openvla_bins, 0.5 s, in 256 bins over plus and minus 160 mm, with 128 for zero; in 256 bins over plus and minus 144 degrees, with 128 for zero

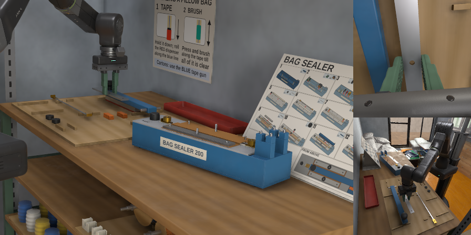R -228 -91 1976, -4 97 23, -83 10 -55, 26. Base. Camera 461, 4 -97 -24

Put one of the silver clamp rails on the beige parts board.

107 154 165 128 129 128 0 128 128 128
